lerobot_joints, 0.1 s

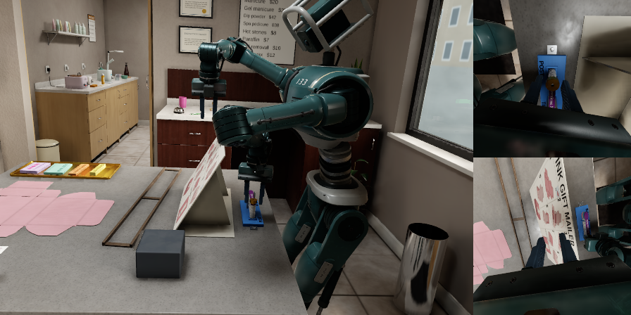R joints 117 15 -100 95 -67 96 -13, 408 -43 344, 0 -19 -98, -100 0 0, 28. L joints 82 22 -116 130 -115 74 11, 245 61 82, 1 0 -100, 98 -22 1, 37. Torso joints 455. Base. Camera 375 1177 547, -6 -96 -28, -100 4 5
{"right_j1.pos": 116.7, "right_j2.pos": 15.2, "right_j3.pos": -99.9, "right_j4.pos": 95.4, "right_j5.pos": -67.0, "right_j6.pos": 96.4, "right_j7.pos": -13.1, "right_grip.pos": 26, "left_j1.pos": 82.3, "left_j2.pos": 22.2, "left_j3.pos": -115.6, "left_j4.pos": 130.4, "left_j5.pos": -115.0, "left_j6.pos": 74.0, "left_j7.pos": 11.0, "left_grip.pos": 34, "t1.pos": 454.7, "forward.pos": 0.0, "left.pos": 0.0, "turn_left.pos": 0.0}

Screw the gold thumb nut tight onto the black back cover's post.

{"right_j1.pos": 116.8, "right_j2.pos": 15.1, "right_j3.pos": -99.9, "right_j4.pos": 95.3, "right_j5.pos": -66.9, "right_j6.pos": 96.5, "right_j7.pos": -13.1, "right_grip.pos": 26, "left_j1.pos": 77.6, "left_j2.pos": 24.1, "left_j3.pos": -111.2, "left_j4.pos": 130.3, "left_j5.pos": -116.2, "left_j6.pos": 78.6, "left_j7.pos": 37.9, "left_grip.pos": 34, "t1.pos": 454.5, "forward.pos": -0.1, "left.pos": 0.0, "turn_left.pos": 0.0}
